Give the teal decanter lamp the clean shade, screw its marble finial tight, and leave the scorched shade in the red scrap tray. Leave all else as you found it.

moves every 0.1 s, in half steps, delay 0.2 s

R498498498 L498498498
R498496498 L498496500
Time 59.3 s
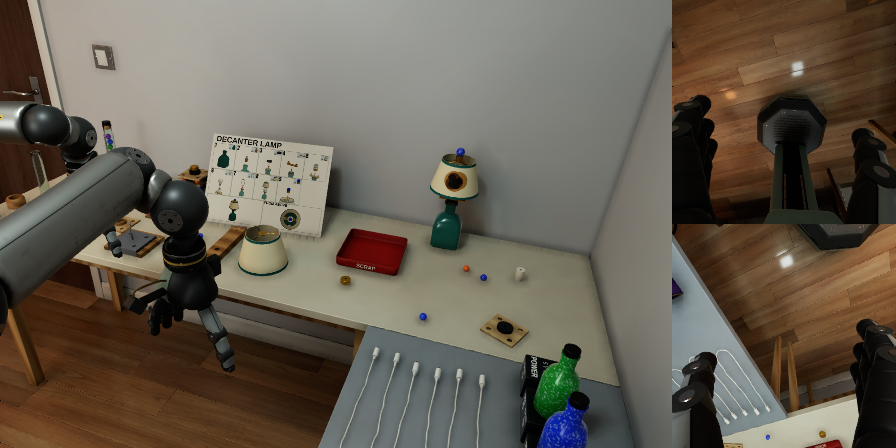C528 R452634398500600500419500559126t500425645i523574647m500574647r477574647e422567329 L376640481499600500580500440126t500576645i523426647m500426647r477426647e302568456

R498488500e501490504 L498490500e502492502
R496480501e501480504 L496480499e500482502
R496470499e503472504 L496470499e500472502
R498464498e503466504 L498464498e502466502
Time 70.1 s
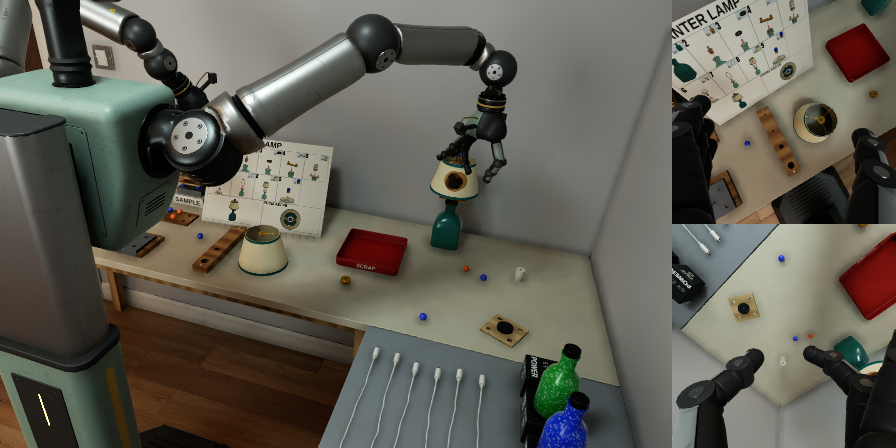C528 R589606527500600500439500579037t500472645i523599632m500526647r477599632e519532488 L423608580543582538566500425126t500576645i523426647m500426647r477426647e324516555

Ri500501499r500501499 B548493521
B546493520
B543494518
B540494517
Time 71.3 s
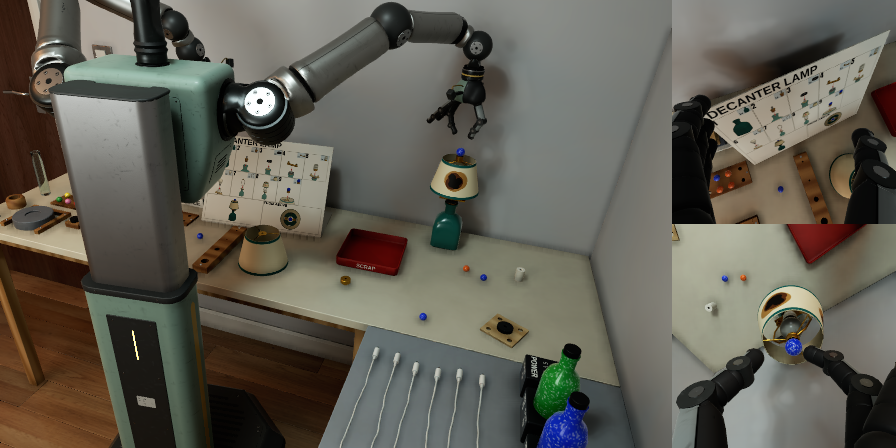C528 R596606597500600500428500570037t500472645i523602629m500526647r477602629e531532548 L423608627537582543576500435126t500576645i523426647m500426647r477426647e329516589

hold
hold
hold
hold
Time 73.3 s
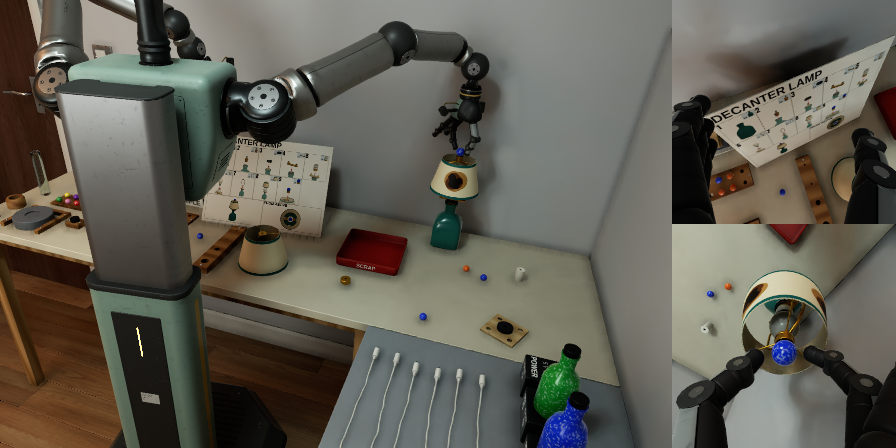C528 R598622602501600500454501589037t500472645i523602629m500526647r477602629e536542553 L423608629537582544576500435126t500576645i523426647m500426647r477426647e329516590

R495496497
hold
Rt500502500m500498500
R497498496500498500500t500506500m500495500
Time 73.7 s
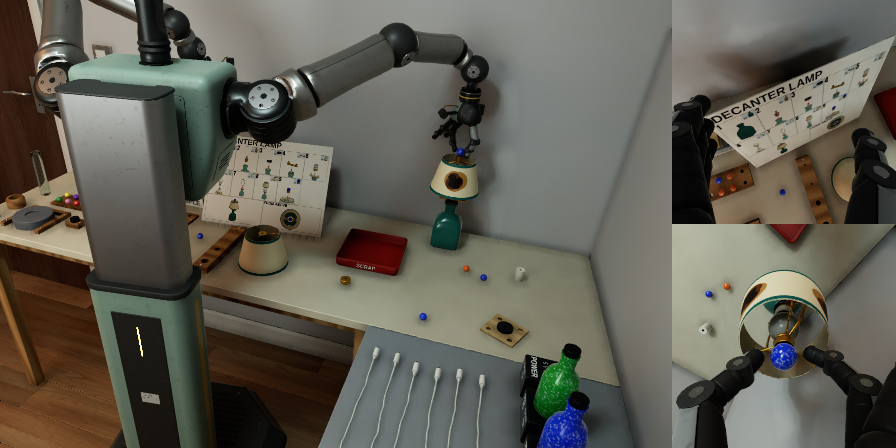C528 R598622602501600500454501589037t500472645i523602629m500526647r477602629e536543553 L423608629537582544576500435126t500576645i523426647m500426647r477426647e329516590

hold
Rt500506500m500495500
R496496499500502500500t500506500m500495500
R495496497t500503500m500498500
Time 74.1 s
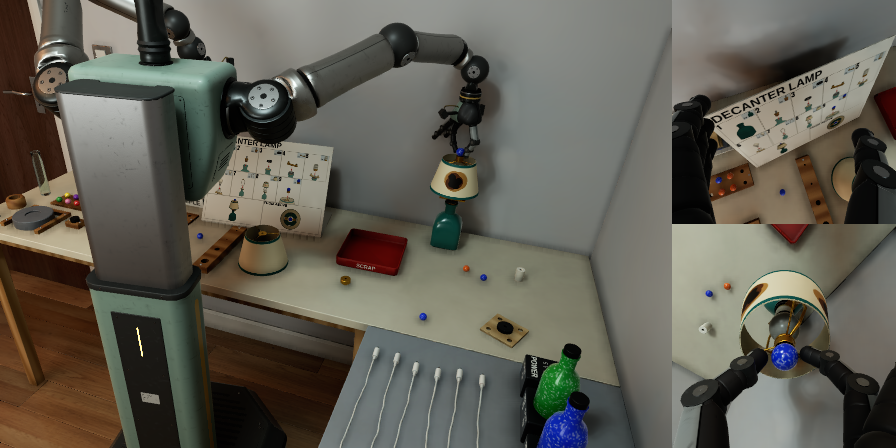C528 R598622602501600500453501588027t500477645i523602629m500522647r477602629e536543553 L423608629537582544576500435126t500576645i523426647m500426647r477426647e329516590

Rt500507498i500499501m500490497r500499501
Rt500514494i500495504m500478491r500495504
Rt500521490i500494505m500468484r500494505
R495498497500492500500t500520491i500494505m500470485r500494505
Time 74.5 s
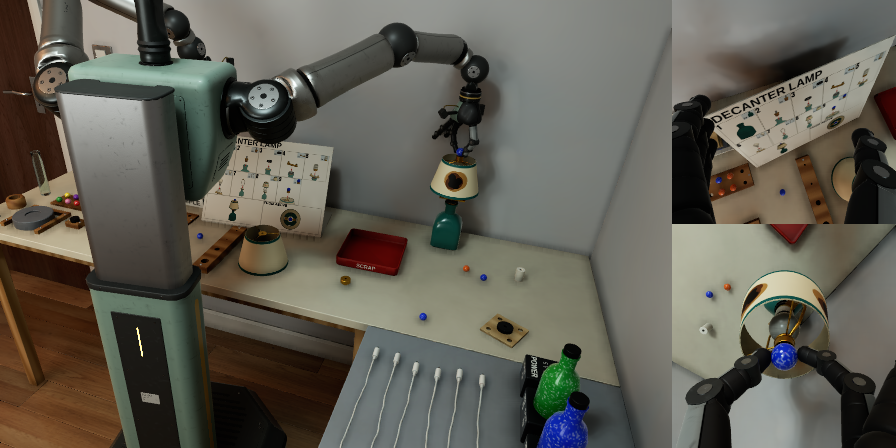C528 R598622602501600500454501589021t500480645i523601630m500519646r477601630e536543553 L423608629537582544576500435126t500576645i523426647m500426647r477426647e329516590

R495496497500456500500t500520491i500494505m500469485r500494505
R497496496500416500500t500520492i500494505r500494505
R497496496502396500500i500493505r500493505
R498496498502396500500
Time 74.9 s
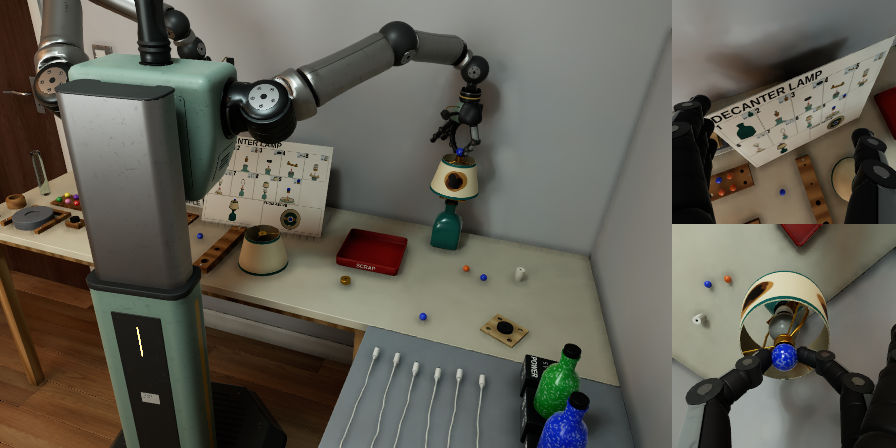C528 R598622602500600500422500562019t500481644i523593637m500518646r477593637e535541552 L423608629537582544576500435126t500576645i523426647m500426647r477426647e329516590

R498496498500392498500
R498496498500396498500i500496502r500496502
R495496497502394500500i500496503r500496502
R496496499502394500500i500495503r500495503
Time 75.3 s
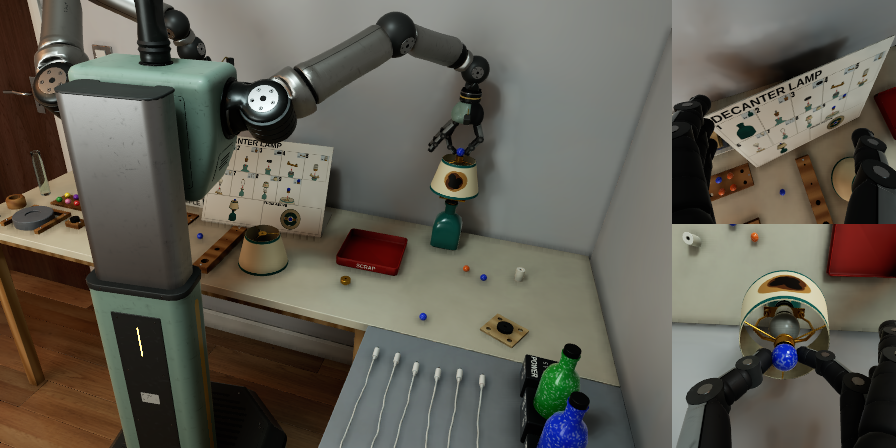C528 R598622602500600500400500497019t500481644i523588640m500518646r477588640e533536551 L423608629537582544576500435126t500576645i523426647m500426647r477426647e329516590

R497496496500396500500r500495503
R498496498500396500500i500500499r500495502
R498498498502394500500i500500499r500497501
R496496499502396500500i500499500
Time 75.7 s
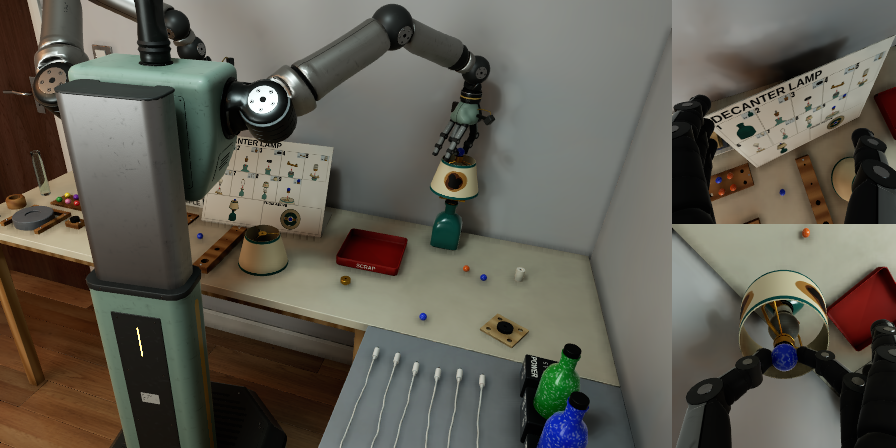C528 R598622602499600500433500426019t500481644i523584643m500518646r477582643e531532552 L423608629537582544576500435126t500576645i523426647m500426647r477426647e329516590

R495496497500394498500i500495502r500497501
R498498498500396498500i500494503
R498498498502394500500
R497496496502396502500
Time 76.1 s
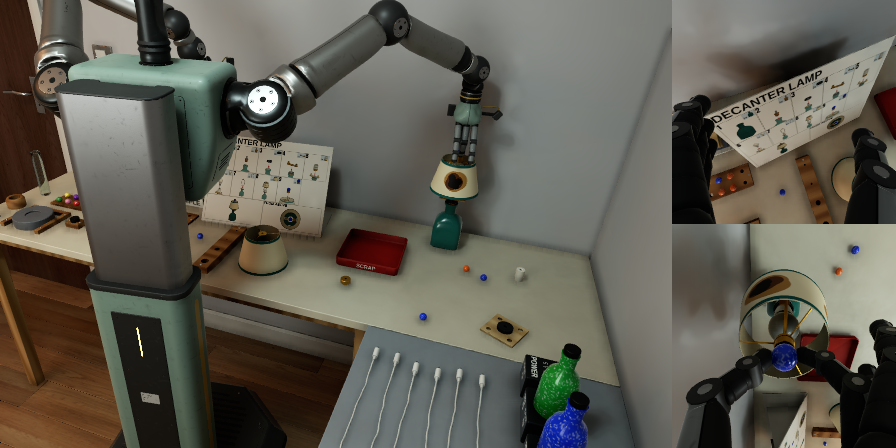C528 R598622602500600500516500401019t500481644i523580644m500518646r477579645e529530553 L423608629537582544576500435126t500576645i523426647m500426647r477426647e329516590

R497496496500396500500
R496498499500400500500t500515494m500476490
R496498499500440500500t500505498m500491497
R495496497500486500500t500499500i500501500m500500501
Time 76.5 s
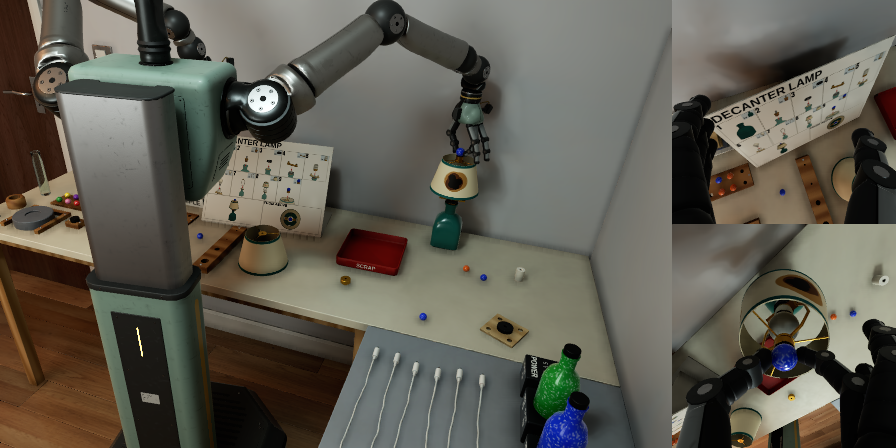C528 R598622602499600500574500433019t500481644i523578645m500518646r477578645e528531556 L423608629537582544576500435126t500576645i523426647m500426647r477426647e329516590

R498498498502544500500m500501500
R498498498502586500500t500499500
R497498496500604500500m500500499
R495496497500606500500t500497500m500502499
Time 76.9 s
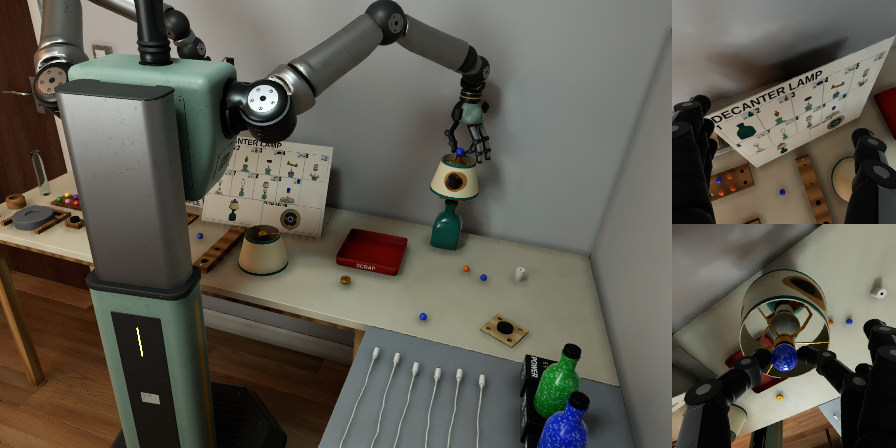C528 R598622602499600500556501417024t500479645i523579645m500521647r477578645e528531555 L423608629537582544576500435126t500576645i523426647m500426647r477426647e329516590

R496496499500606500500t500496500m500504500
R498496498500604500500m500504500
R498496498500606500500i500504498m500502500r500505498
R498496498500606500500i500512493r500514492
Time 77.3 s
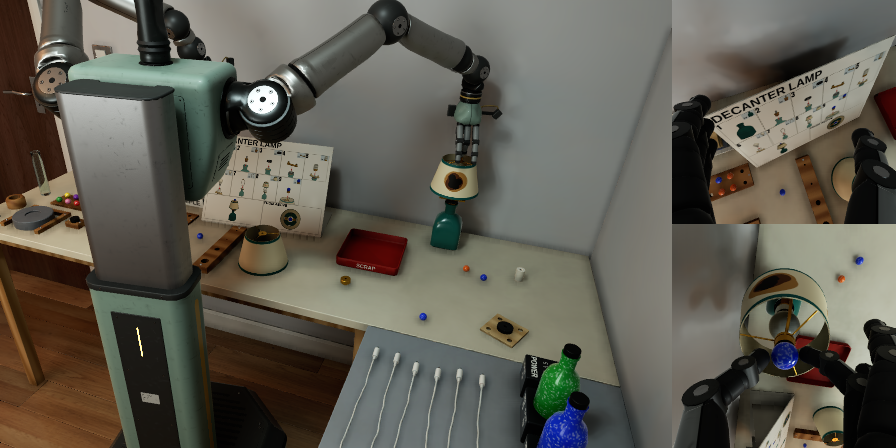C528 R598622602499600501480501402030t500476645i523579645m500523646r477578645e530530552 L423608629537582544576500435126t500576645i523426647m500426647r477426647e329516590

R497498496500606500500t500499500i500513492r500517491
R497498496500606500500i500513491r500516490e514524502
R498496498498606500500i500513491r500511492
R497498496498608500500i500510492r500507494
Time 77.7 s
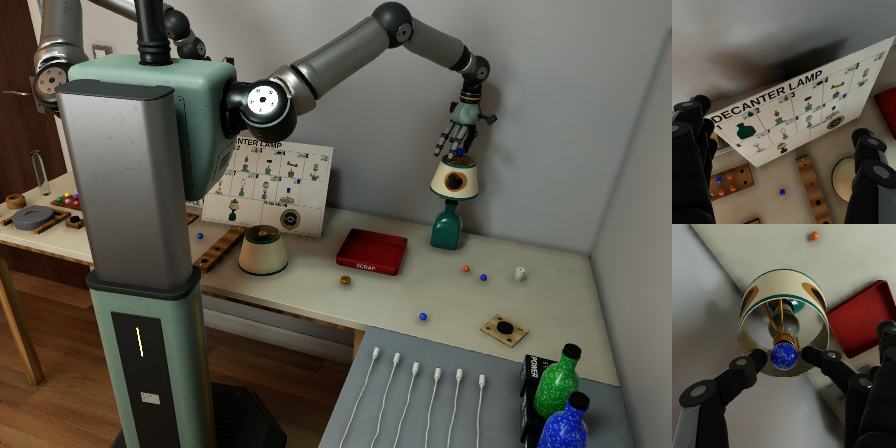C528 R598622602500600501416501446031t500475645i523591638m500524646r477594636e532533550 L423608629537582544576500435126t500576645i523426647m500426647r477426647e329517590

R495498497500604500500i500507494r500505495
R495496497500604500500t500501500i500503497m500499500r500504497
R497496496500606500500t500504500m500496500
R498498498498606500500
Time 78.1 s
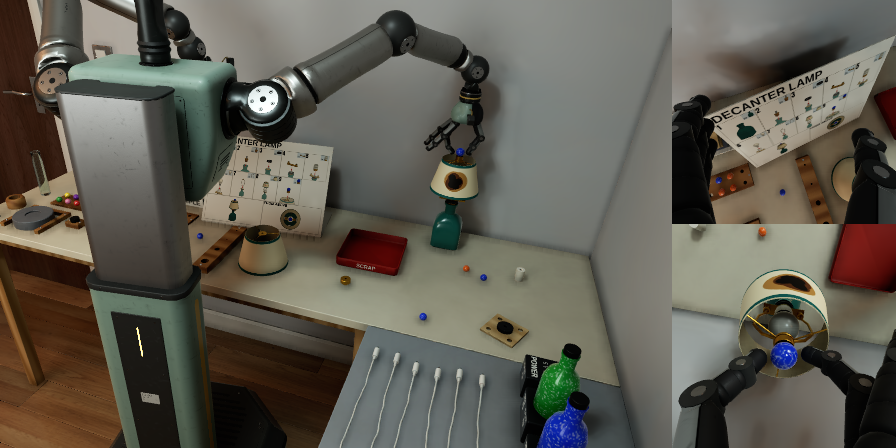C528 R598622602500600501403500523032t500474645i523598633m500524646r477601630e534537551 L423608629537582544576500435126t500576645i523426647m500426647r477426647e329517590

R498498498500606500500t500504500m500496500
R496498499500596500500t500504500m500496500
R495498497500560500500t500500501m500500501
Rt500507497i500502498m500489496r500498501
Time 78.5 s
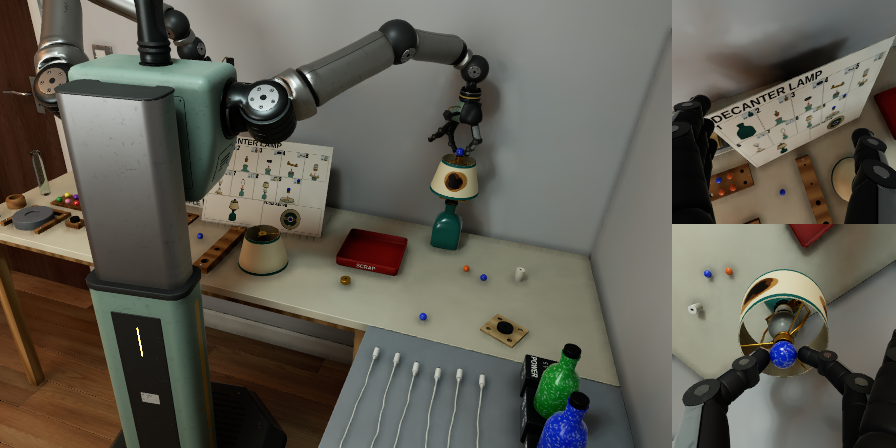C528 R598622602501600500447501585024t500478645i523599632m500520646r477603629e536542553 L423608629537582544576500435126t500576645i523426647m500426647r477426647e329517590

R495496497500502500500t500515494i500499501m500478490r500496504
Rt500521491i500496503m500470485r500494505
Rt500519492i500494504m500472486r500494505
Rt500520492i500494505m500471486r500494505
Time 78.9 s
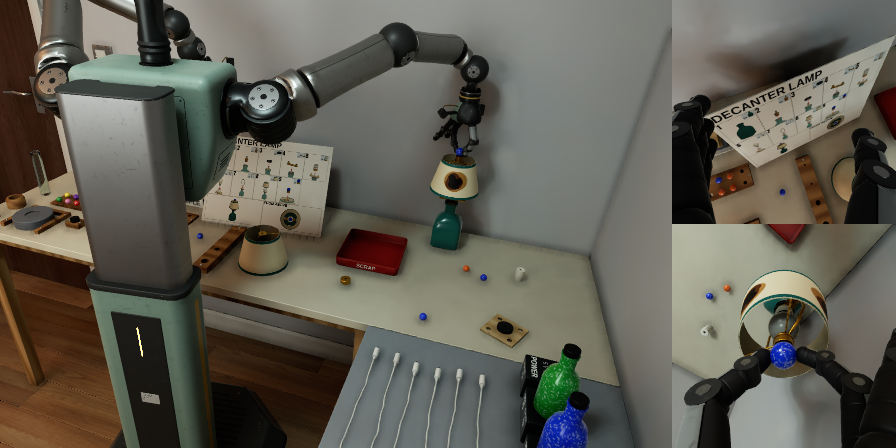C528 R598622602501600500456501590020t500480644i523596635m500518645r477598633e536543553 L423608629537582544576500435126t500576645i523426647m500426647r477426647e329517590

Ri500493505r500494505
Ri500493504r500493505
R495494497i500494504
hold
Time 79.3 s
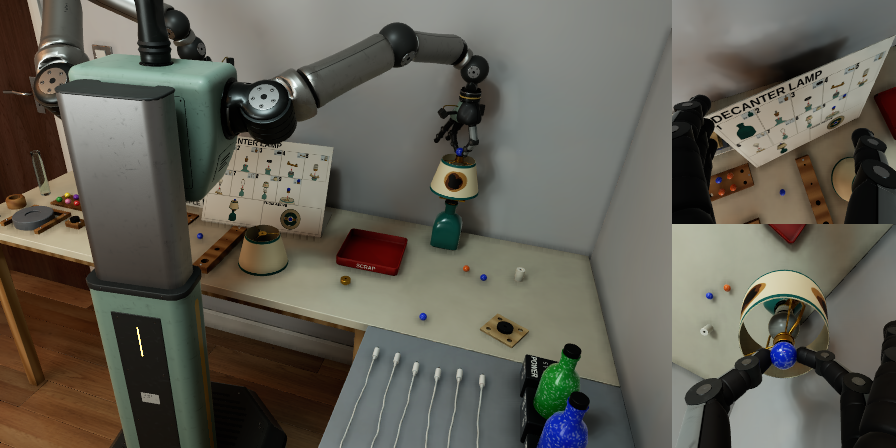C528 R598622602501600500455501590019t500480644i523589640m500518645r477592638e536542553 L423608629537582544576500435126t500576645i523426647m500426647r477426647e329517590

Ri500495503r500497502
Ri500497502r500496502
hold
R495494497500476500500t500518493i500499500m500473488
R495494497500434500500t500517493i500501499m500475488r500497502
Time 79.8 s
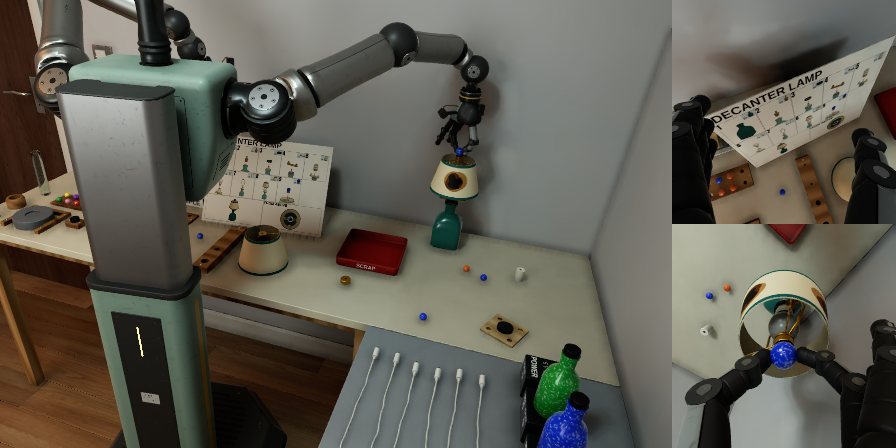C528 R598622602501600500455501590019t500480644i523584643m500518646r477585642e536542553 L423608629537582544576500435126t500576645i523426647m500426647r477426647e329517590

R496494499500404500500i500501499m500475489r500496502
R496494499500394500500t500516494i500498501m500476490
R493494497502394500500t500515494r500499500
R493494497502392500500m500477490r500498500
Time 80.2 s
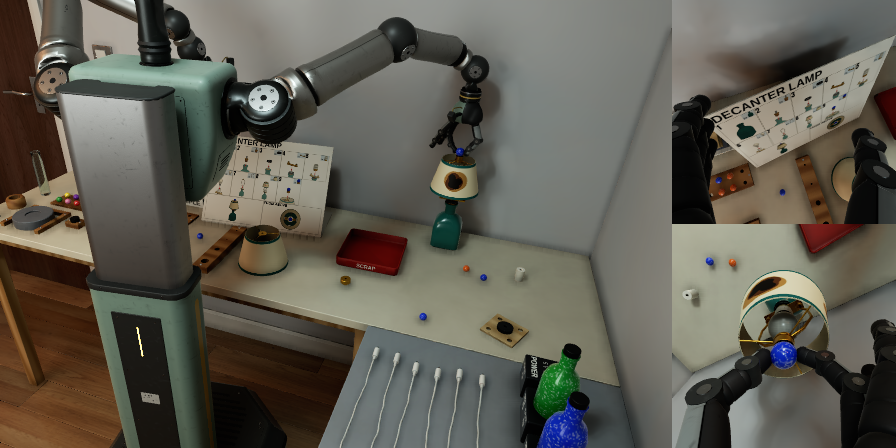C528 R598622602500600500412500547020t500480644i523584643m500518646r477581644e534538552 L423608629537582544576500435126t500576645i523426647m500426647r477426647e329517590

R495494497502392500500i500498501r500498501
R495494497500396498500r500497501
R495494497500394498500
R495494497500394500500
